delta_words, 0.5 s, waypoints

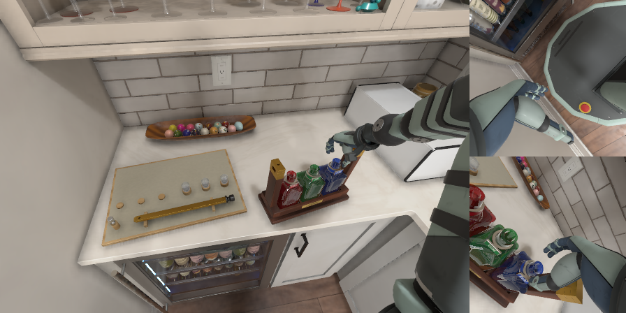R 316 461 457, 10 99 3, -31 1 95, 52, tips 13 7 105, 20 72 105, 6 72 105, -8 34 55. L -177 1082 -156, 16 79 -59, 21 -61 -77, 81, tips 13 10 103, 18 -89 104, 3 -89 105, -11 -90 102. Base. Head -15 45. Camera 1563, 0 71 71, 100 0 0

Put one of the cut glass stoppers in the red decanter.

R left 95 up 11 away 19 tipaway 0 close 5t500504500i499497500m500498500r500500500 L right 0 cw 1 B500500500
